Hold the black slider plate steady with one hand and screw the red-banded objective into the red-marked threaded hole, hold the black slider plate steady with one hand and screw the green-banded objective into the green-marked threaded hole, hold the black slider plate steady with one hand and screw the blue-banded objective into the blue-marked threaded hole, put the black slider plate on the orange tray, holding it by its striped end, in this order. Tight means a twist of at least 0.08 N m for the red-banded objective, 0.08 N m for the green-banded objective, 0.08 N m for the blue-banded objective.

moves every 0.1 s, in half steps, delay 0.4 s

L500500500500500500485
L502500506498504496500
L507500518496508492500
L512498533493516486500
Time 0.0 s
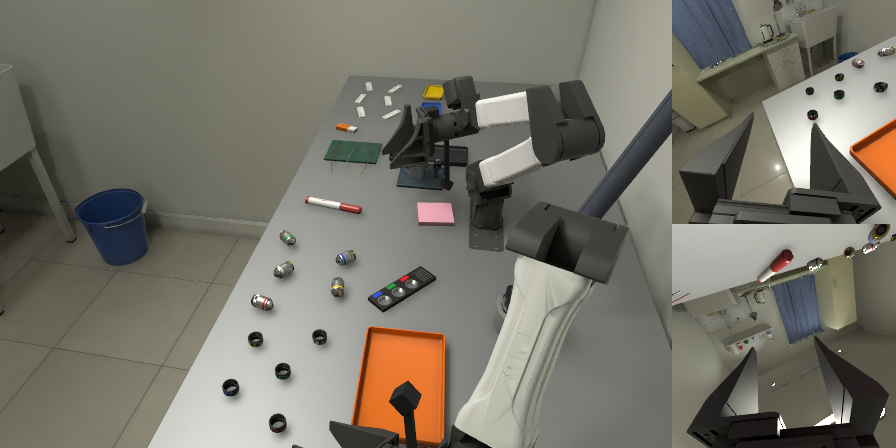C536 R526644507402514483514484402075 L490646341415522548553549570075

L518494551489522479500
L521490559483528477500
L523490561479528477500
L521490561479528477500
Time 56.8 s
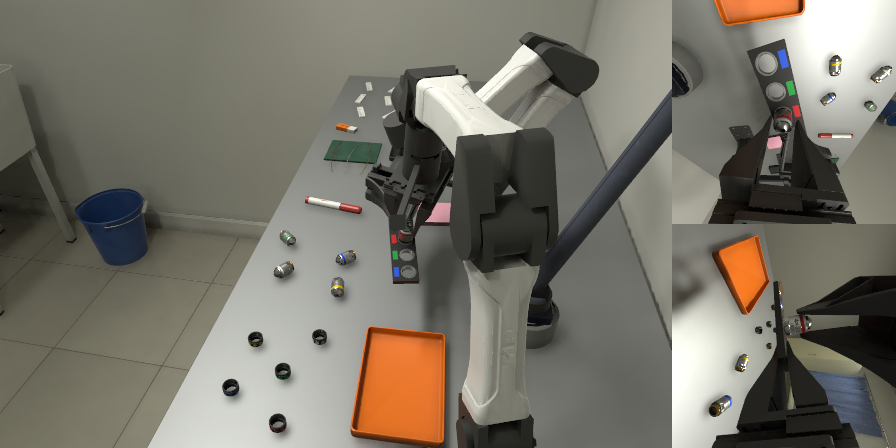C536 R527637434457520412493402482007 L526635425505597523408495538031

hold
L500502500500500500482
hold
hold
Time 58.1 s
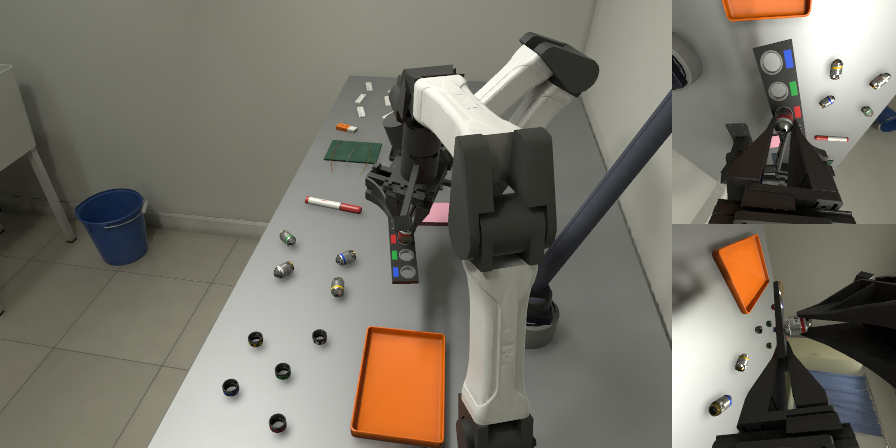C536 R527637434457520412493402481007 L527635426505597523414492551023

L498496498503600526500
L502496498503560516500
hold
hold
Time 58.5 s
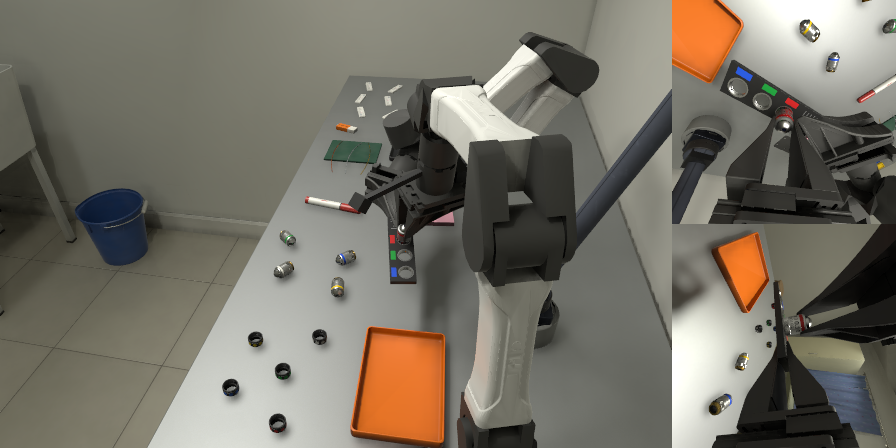C536 R526637434456520413493402481008 L526635426505597523478478595023

L500496500500510504510
L498496500500508504508
hold
hold
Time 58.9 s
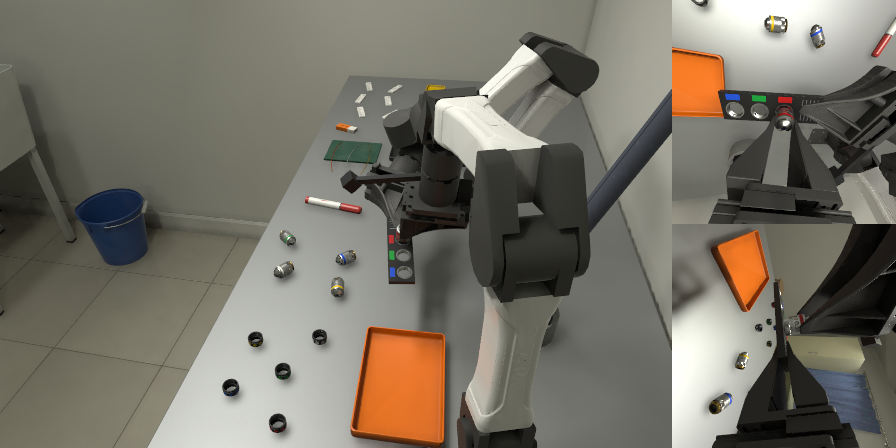C536 R526637434455520413493402481007 L526635426505597524520476595023

L498496498500498500500
L498496498500464490500
L498498500499424480500
L494500500495396474500
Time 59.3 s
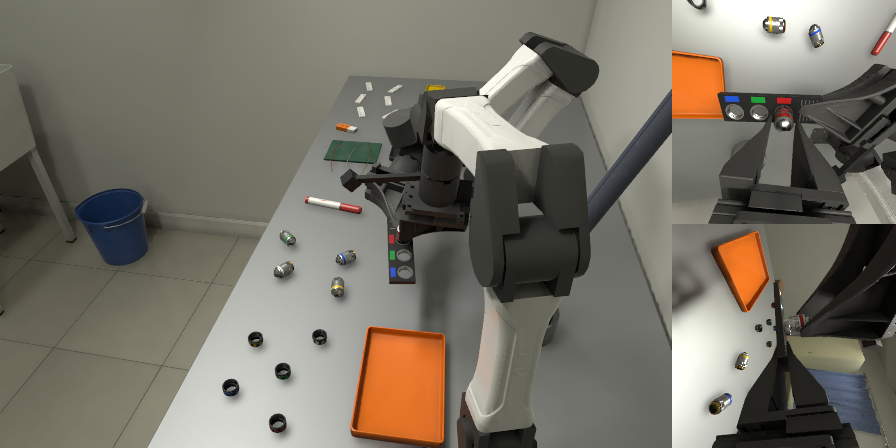C536 R526637434456520413493402481007 L526635426504597523522476595031

L496504498493388472500
L498504496493384470500
L498502494493390470500
L498492494495428480500
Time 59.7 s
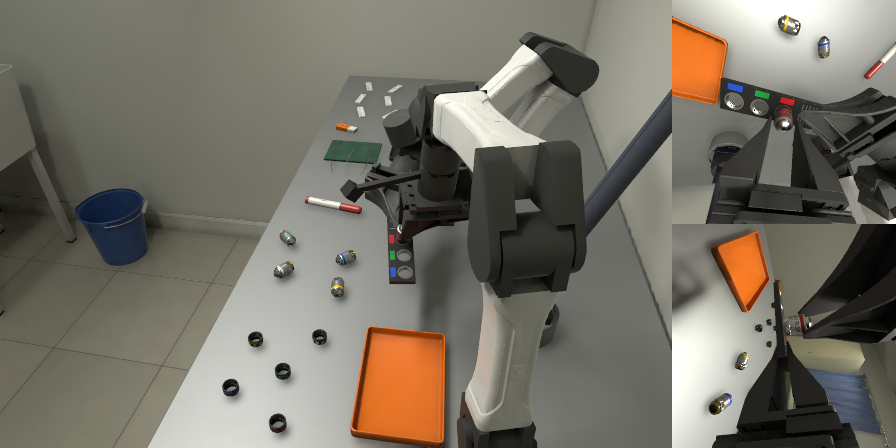C536 R526637434456520413493402481007 L525635426505597525487476596031

L498480494498468492507
L496466494502488496500
L490460494504490494500
L480458499507482488500
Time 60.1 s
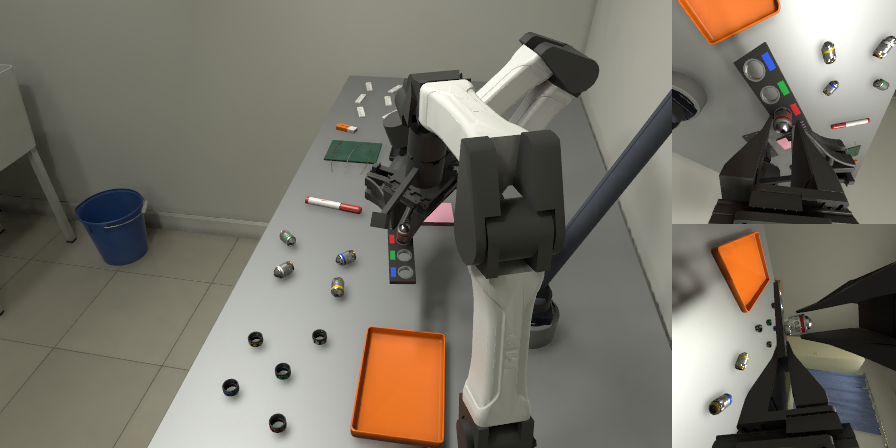C536 R526637434456520413493402481007 L525635425505597525422489561031

L474464507509474484500
L467474516509468482500
L465488524509466484500
L454512534508466490500
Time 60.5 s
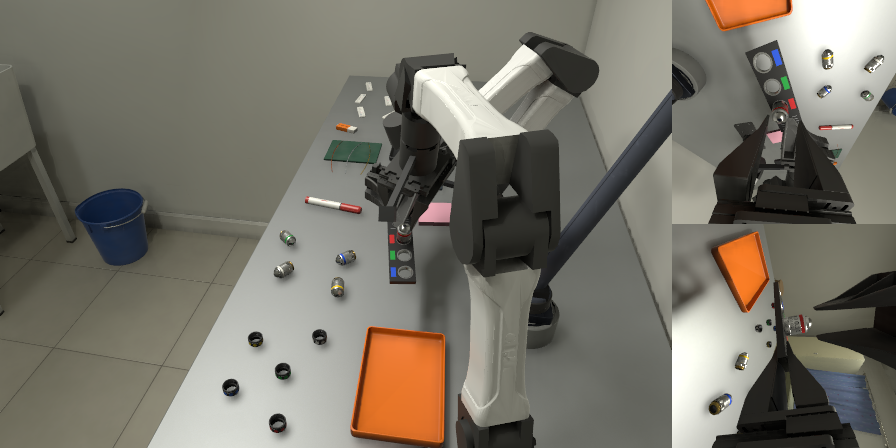C536 R526637434456520412493402481007 L524628424506596527415491552038

L446536543510464496500
L437552551510462500500
L437562553510462500500
L437566551510462500500
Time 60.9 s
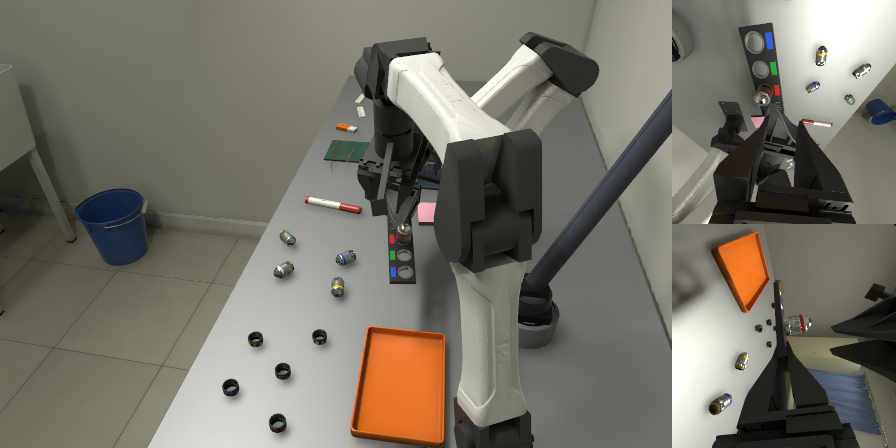C536 R526637434456520412493402481007 L517624428509593535405497533038

L436566549510462500500
L435564551510462502500
L437564553512462501500
L437566553512462501500
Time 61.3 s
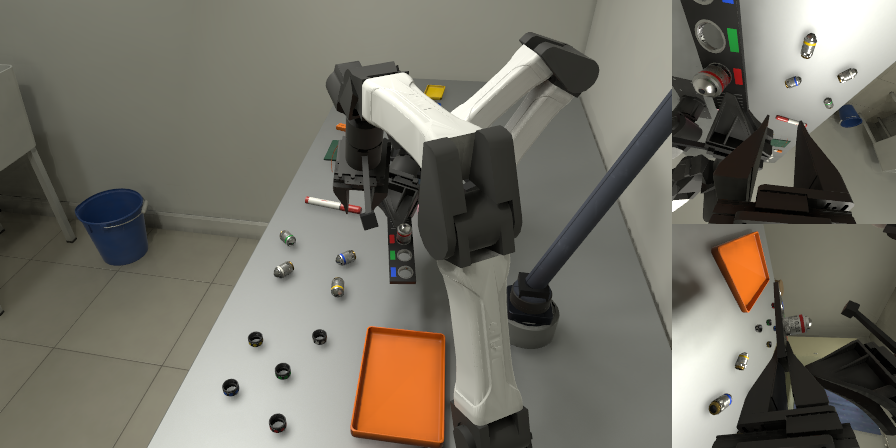C536 R526637434456520412493402481007 L506634438500590543400496508038

L433568553512462499500
L431566551512464499500
L431560553516464501500
L433554553516464501500
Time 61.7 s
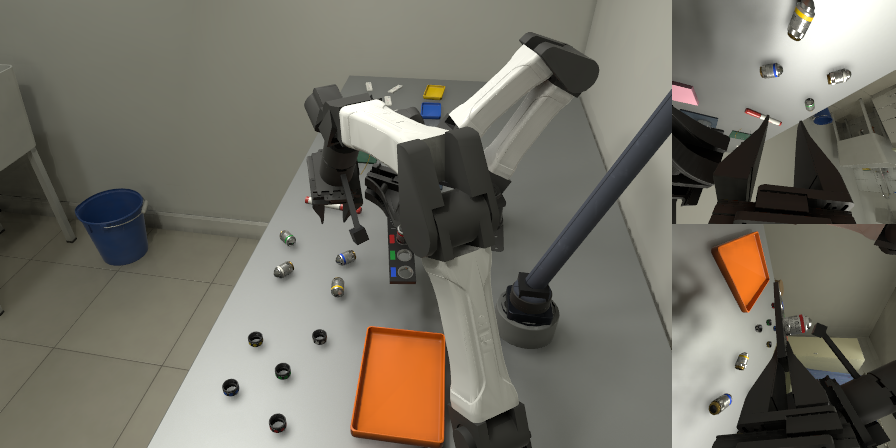C536 R526637434456520412493402481007 L494645449487586549402496482038

L441550551516466501500
L454540540512474501500
L469530525508484500500
L481516513506492500500
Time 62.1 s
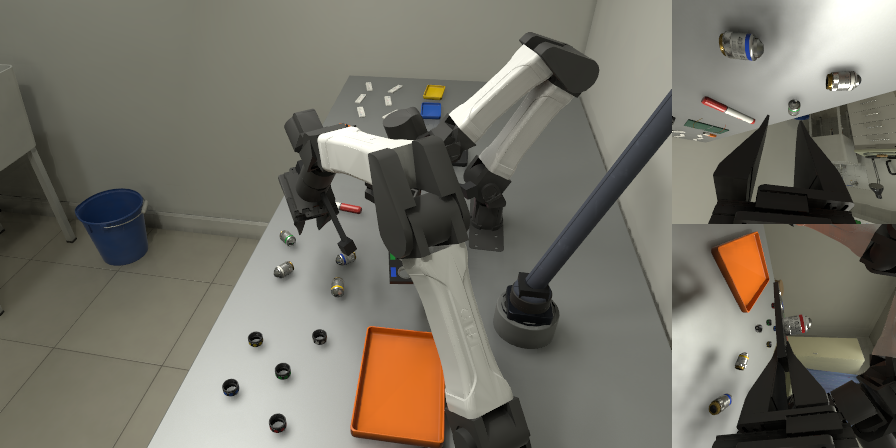C536 R526637434456520412493402481007 L482657459475582552409499458038

L490508506
L494506502500498500500
hold
hold
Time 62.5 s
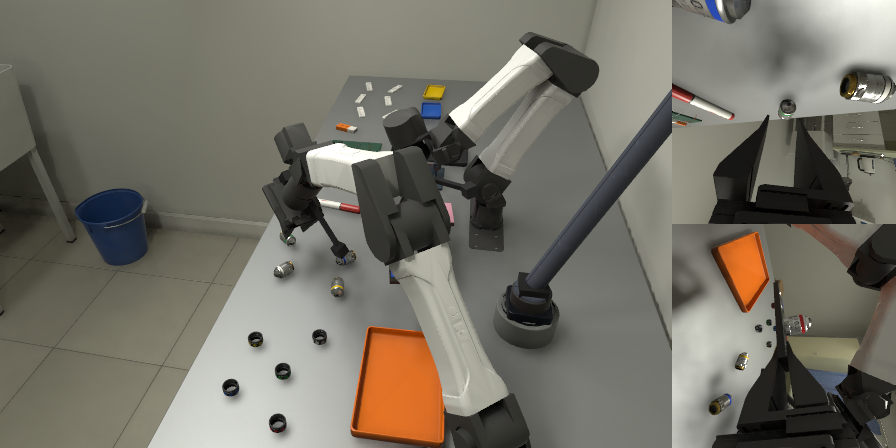C536 R526637434456520412493402481007 L474664466468578554416503445038

L488512501
L482522505500496500500
L479532511
L483536517498498500500
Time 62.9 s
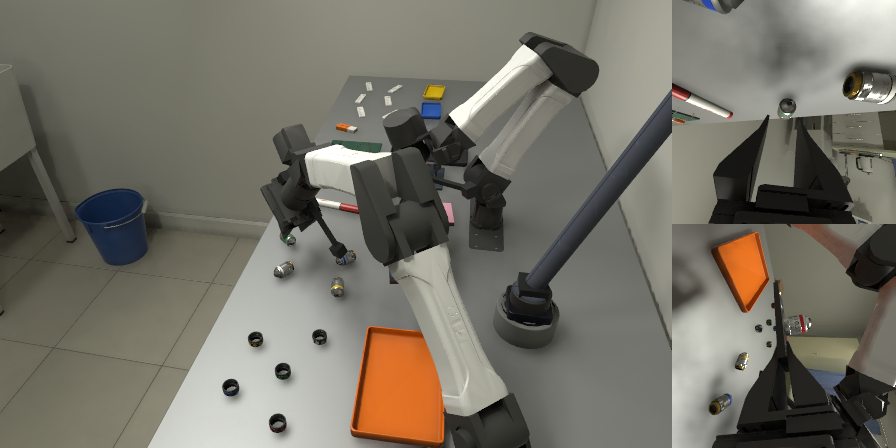C536 R526637434456520412493402481007 L474664467467577554417504445038

L485530517
L488520509500500500462
L494510504500500500500
hold
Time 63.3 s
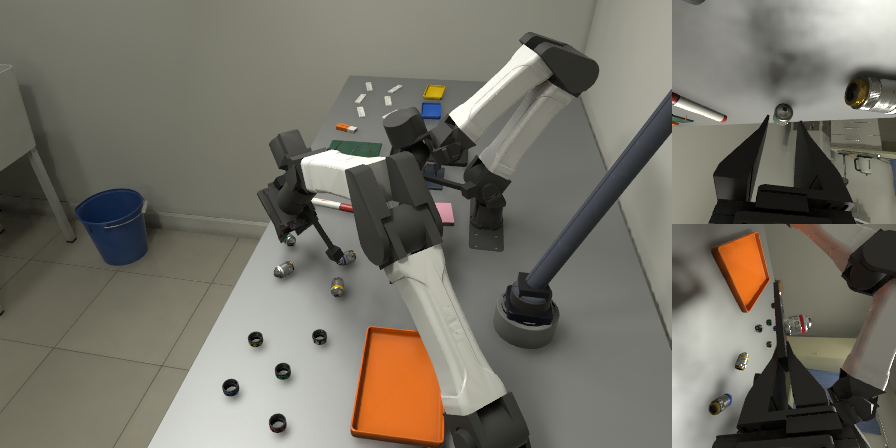C536 R526637434456520412493402481007 L471668468467578554417503444038

L496506502
hold
hold
L494486498
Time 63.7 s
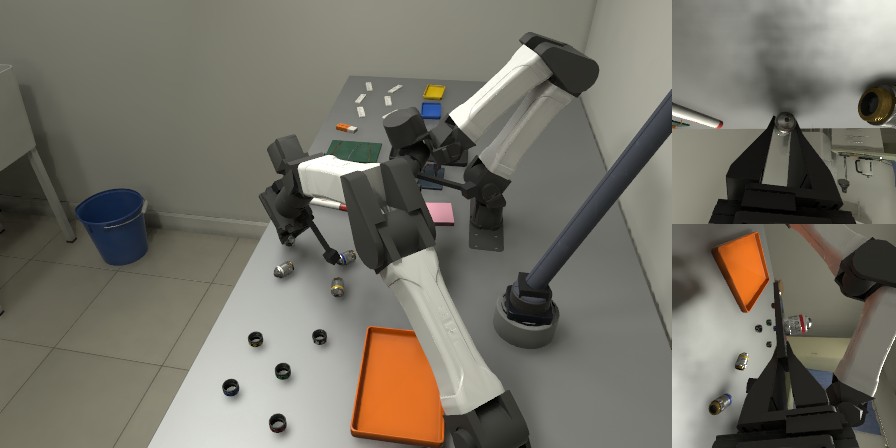C536 R526637434456520412493402481007 L470671470467578554417504444023

R504482496 L498468496500500500500
L509444486500504496500
L521422473502508490500
R502480498 L538410456509514482500
R502480498496494508500 L553412442513520477500
L563422431513522473500
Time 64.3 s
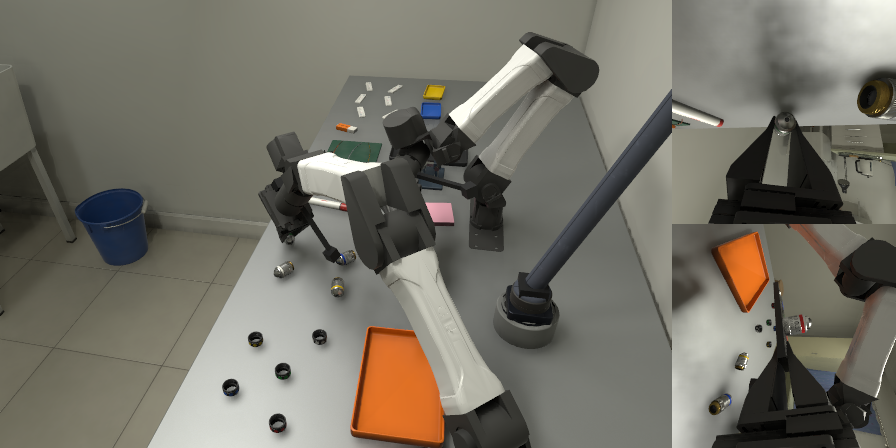C536 R526637434456520412493402481007 L470669470467578553417504444023

L565432429513522471500
L570440427514522469500
L567448429513522471500
L555454441511516475500
